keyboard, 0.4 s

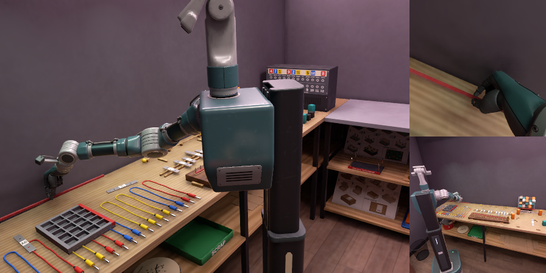R -655 620 1140, -17 96 -22, -76 2 65, 0, tips 15 38 125, 16 57 126, 7 45 63, -10 42 56, -22 41 51. Base. Camera 670, -2 34 94, 100 6 0

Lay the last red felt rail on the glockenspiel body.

> r8
